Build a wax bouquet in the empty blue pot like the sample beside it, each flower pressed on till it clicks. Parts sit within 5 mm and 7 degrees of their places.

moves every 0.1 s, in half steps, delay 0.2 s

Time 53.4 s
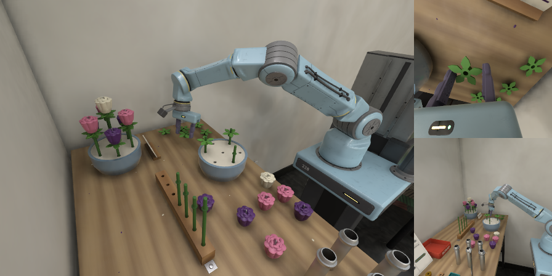C533 R475602421489597480412500547052e551525394

R555434446
R560442442
R567450437500502500500e570446450
R569460434500504500500e575450451
R570470430
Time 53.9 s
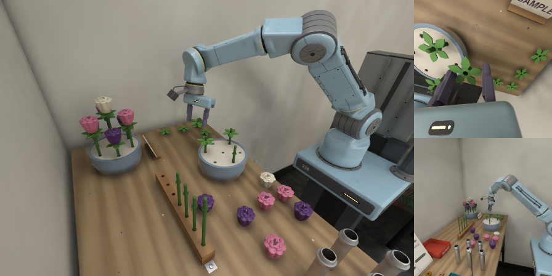C533 R488581409489597481413500549052e567507384

R572480431500502498500
R572492429500502498500
R568504432
R555520446500502500500
R540532462
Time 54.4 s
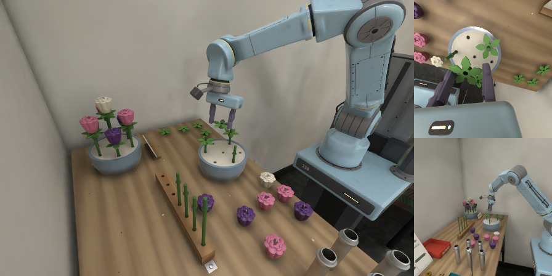C533 R508572388489598481414500551052e588495373

R522532480
R507524494
R500514500
hold
hold
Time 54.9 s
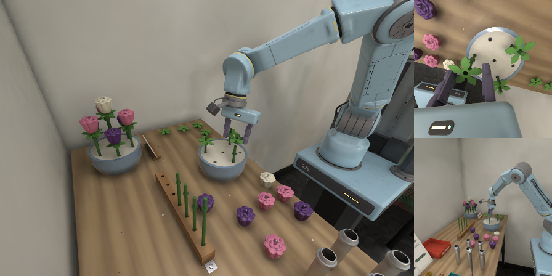C533 R518579379488598481414500552052e595493369

hold
hold
R500502500
R498506500
R498510500
R500510500
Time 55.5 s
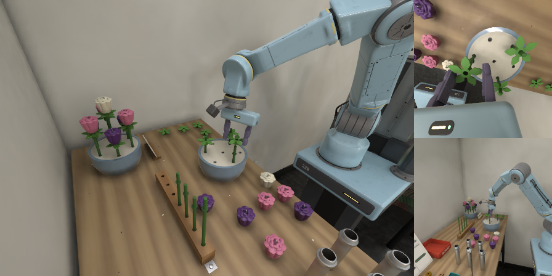C533 R518580379489598481414500552052e595493369

R500510500
R500512500
R500512500
R500512500
R500510500
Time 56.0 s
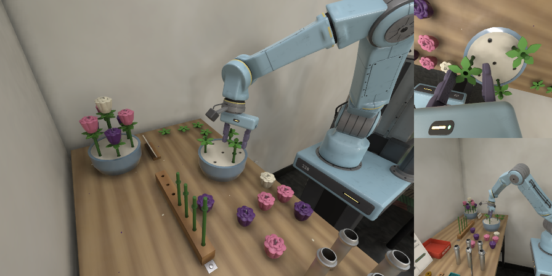C533 R517583379489598481414500552052e593495368

R500510500
R500512500
R500512500
R500512500
R500510500
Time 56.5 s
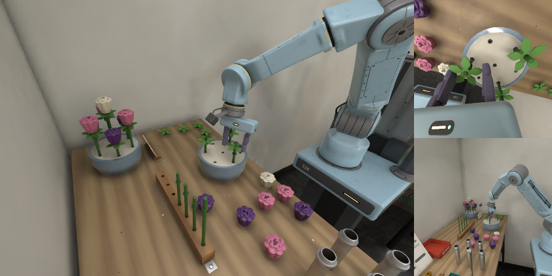C533 R517586379489598481414500552052e592496367

R500512500
R500512500
R500508500
hold
hold
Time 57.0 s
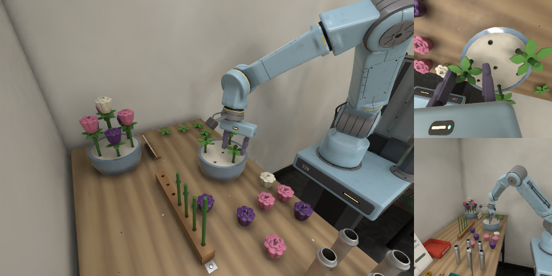C533 R517589379489598481414500552052e591497367

R500500500500500500512
hold
hold
hold
hold
hold
